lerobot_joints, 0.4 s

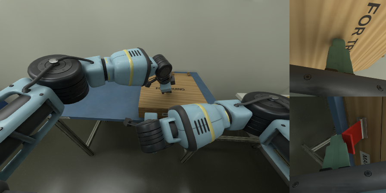R joints 114 13 -99 119 -137 97 17, 467 1 38, 64 -1 -77, 77 2 64, 0. L joints 128 1 -104 63 91 -55 -24, 655 -90 102, 39 -32 -86, 92 7 39, 0. Torso joints 379. Base. Head 5 42. Camera 206 7 448, 74 6 -67, 9 -100 0
{"right_j1.pos": 114.3, "right_j2.pos": 12.6, "right_j3.pos": -99.4, "right_j4.pos": 119.4, "right_j5.pos": -137.1, "right_j6.pos": 96.5, "right_j7.pos": 17.1, "right_grip.pos": 0, "left_j1.pos": 128.1, "left_j2.pos": 0.8, "left_j3.pos": -103.6, "left_j4.pos": 63.4, "left_j5.pos": 91.4, "left_j6.pos": -54.5, "left_j7.pos": -24.4, "left_grip.pos": 0, "t1.pos": 379.2, "forward.pos": 0.0, "left.pos": 0.0, "turn_left.pos": 0.0, "pan.pos": 4.9, "tilt.pos": 41.9}

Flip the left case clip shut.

{"right_j1.pos": 116.2, "right_j2.pos": 13.2, "right_j3.pos": -97.1, "right_j4.pos": 118.7, "right_j5.pos": -134.6, "right_j6.pos": 96.5, "right_j7.pos": 15.0, "right_grip.pos": 0, "left_j1.pos": 127.6, "left_j2.pos": 0.6, "left_j3.pos": -103.7, "left_j4.pos": 62.9, "left_j5.pos": 91.5, "left_j6.pos": -54.6, "left_j7.pos": -24.7, "left_grip.pos": 0, "t1.pos": 379.0, "forward.pos": 0.0, "left.pos": 0.0, "turn_left.pos": 0.0, "pan.pos": 4.8, "tilt.pos": 41.9}
